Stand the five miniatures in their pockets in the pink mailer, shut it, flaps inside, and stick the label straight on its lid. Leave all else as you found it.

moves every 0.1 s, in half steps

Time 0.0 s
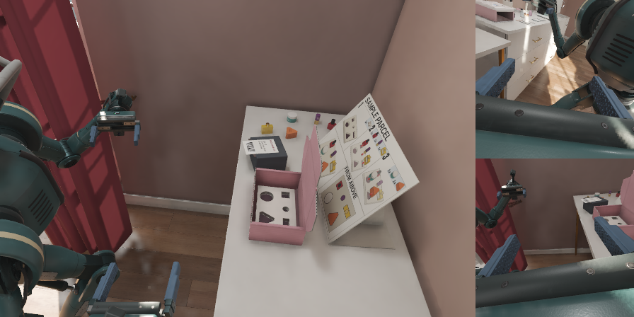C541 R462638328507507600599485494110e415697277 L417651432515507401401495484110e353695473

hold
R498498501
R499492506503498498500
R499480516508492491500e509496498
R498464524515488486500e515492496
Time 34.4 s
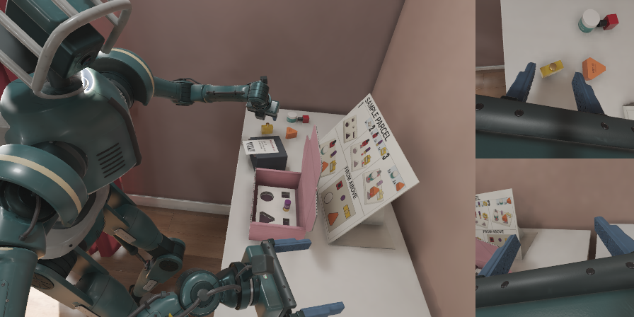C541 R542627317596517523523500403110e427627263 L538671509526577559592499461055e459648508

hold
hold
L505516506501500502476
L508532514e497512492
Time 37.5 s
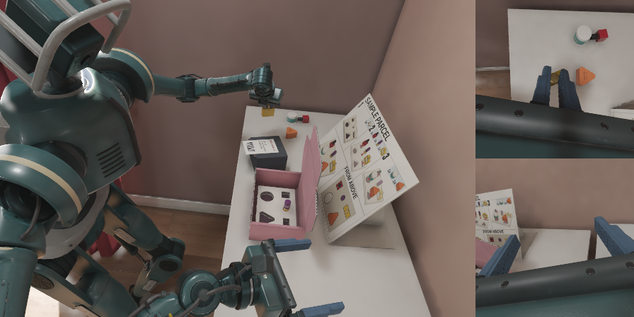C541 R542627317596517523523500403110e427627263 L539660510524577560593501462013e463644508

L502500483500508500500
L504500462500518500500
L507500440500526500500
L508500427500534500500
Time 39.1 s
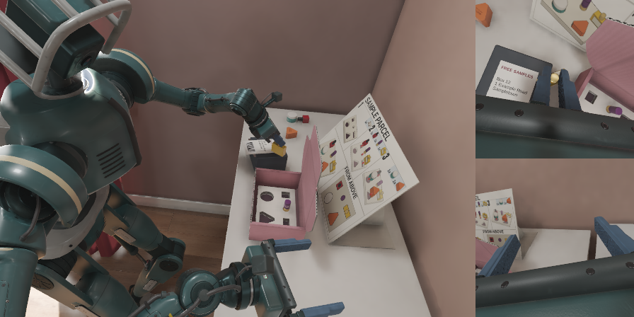C541 R542627317596517523523500403110e427628263 L544660452562576517526501404013e471651496

L504500415500538500500
L504500415498538501500
L502500416498538501500
L501498414500538500500
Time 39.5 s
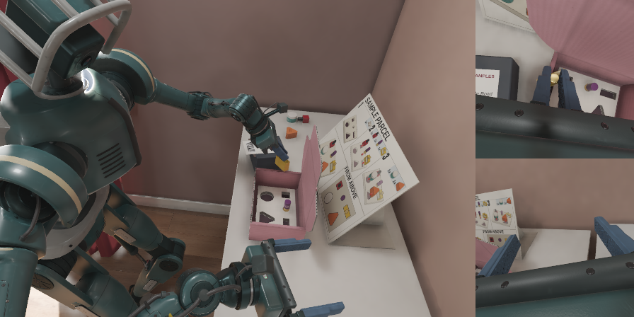C541 R542627317596517523523500403110e427628263 L545660432564577497495500400013e476652491

L501500414500538500500e519506466
L502500413499538498500e518506464
L501500414499538498500e519502466
L501498414500540500500e524498465
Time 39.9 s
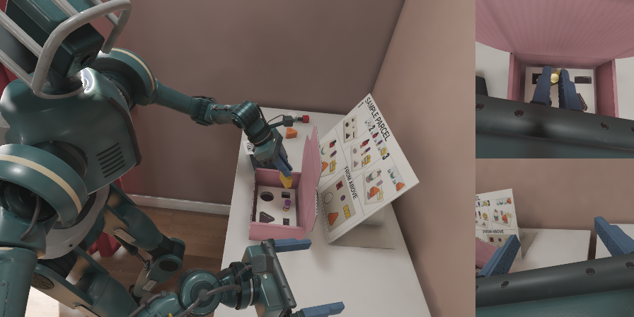C541 R542627317596517523523500403110e427627263 L545660413561577480468500405013e480652483

L502498416500540500500
L500502417500538500500
L499514426500532500500
L499528438500528500500
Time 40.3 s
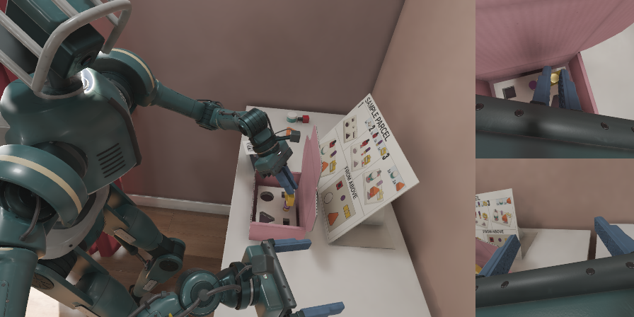C541 R542627317596517523523500403110e427628263 L545661396553577465444501417013e485651476

L498548461498518501500
L500560483499508498500
L499558496499502498500e477526502
L500546500e481522502
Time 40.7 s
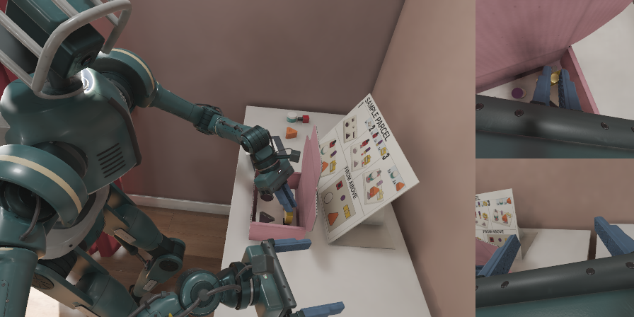C541 R542627317596517523523500403110e427627263 L545672391550577460437500422013e483655474

L501524502
hold
hold
L500500500
L500502500
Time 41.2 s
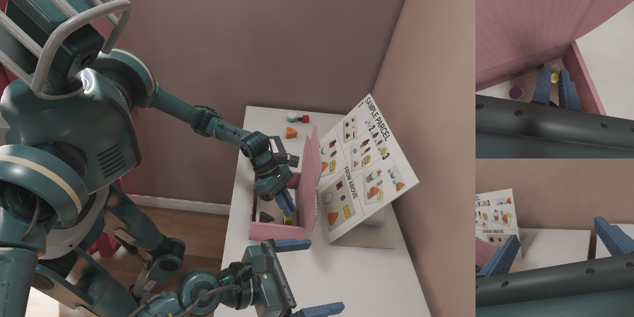C541 R542627317596517523523500403110e427628263 L545675391550576460437500422013e481657474

L498510501
L500520503
L500522503
L501518502
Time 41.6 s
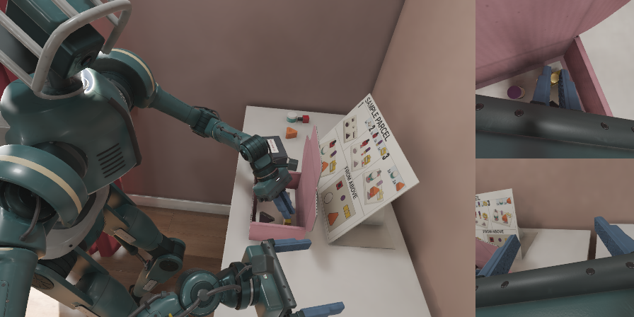C541 R542627317596517523523500403110e427628263 L545679391550576460437500422013e480658475

L501514502
L500514500
L501518502
L503518500
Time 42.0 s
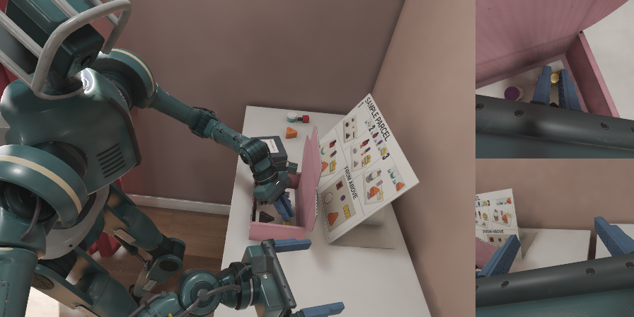C541 R542627317596517523523500403110e427628263 L545682391550576460437500422013e479659475

hold
hold
hold
L500504500501500502511
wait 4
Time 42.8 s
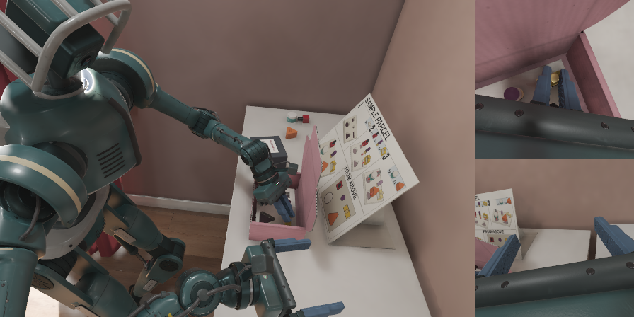C541 R541627317596517523523500403110e427628263 L545682391550577460437500422013e479659475

hold
hold
hold
L499490498
